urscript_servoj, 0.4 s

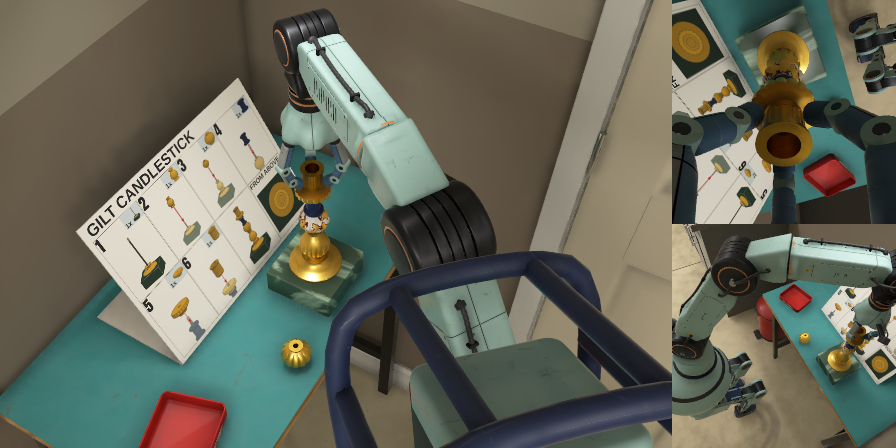R joints 38 18 63 7 89 -161, 428 -300 278, -1 0 -100, -56 83 1, 34, tips 0 -25 147, 22 12 147, -22 13 147. Torso joints 139. Base. Camera 1 430 1144, 30 -57 -76, -89 -47 0
servoj([0.6607, 0.3180, 1.1079, 0.1230, 1.5612, -2.8142])
rq_move(193)
set_thumb([0.000, -0.025, 0.147])
set_index([0.022, 0.012, 0.147])
set_middle([-0.022, 0.013, 0.147])
set_torso([0.139])
set_base([0.000, 0.000, 0.0000])

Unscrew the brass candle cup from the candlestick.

servoj([0.6624, 0.3167, 1.1106, 0.1273, 1.5592, -2.2269])
rq_move(185)
set_thumb([0.000, -0.028, 0.147])
set_index([0.024, 0.013, 0.147])
set_middle([-0.023, 0.014, 0.146])
set_base([0.000, 0.000, 0.0001])
